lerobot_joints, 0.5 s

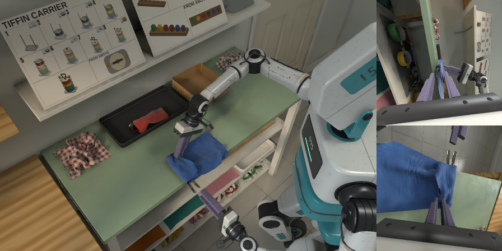R joints 92 43 -106 88 -88 51 -89, 591 -173 814, 31 29 -91, 65 63 42, 10. L joints 1 28 -37 101 137 -14 155, 478 6 788, 64 -76 0, 0 0 100, 30. Torso joints 291. Base. Camera 511 685 1942, 3 -67 -74, -100 -5 0
{"right_j1.pos": 92.5, "right_j2.pos": 42.9, "right_j3.pos": -105.7, "right_j4.pos": 88.0, "right_j5.pos": -88.3, "right_j6.pos": 51.2, "right_j7.pos": -88.9, "right_grip.pos": 8, "left_j1.pos": 1.1, "left_j2.pos": 28.1, "left_j3.pos": -36.6, "left_j4.pos": 100.6, "left_j5.pos": 137.0, "left_j6.pos": -13.8, "left_j7.pos": 155.5, "left_grip.pos": 23, "t1.pos": 290.8, "forward.pos": 0.0, "left.pos": 0.0, "turn_left.pos": 0.0}

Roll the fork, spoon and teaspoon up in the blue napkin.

{"right_j1.pos": 92.5, "right_j2.pos": 42.9, "right_j3.pos": -105.7, "right_j4.pos": 87.9, "right_j5.pos": -88.3, "right_j6.pos": 51.2, "right_j7.pos": -88.9, "right_grip.pos": 5, "left_j1.pos": 3.3, "left_j2.pos": 26.7, "left_j3.pos": -37.8, "left_j4.pos": 98.6, "left_j5.pos": 136.8, "left_j6.pos": -13.3, "left_j7.pos": 155.8, "left_grip.pos": 40, "t1.pos": 290.8, "forward.pos": 0.0, "left.pos": 0.0, "turn_left.pos": 0.0}
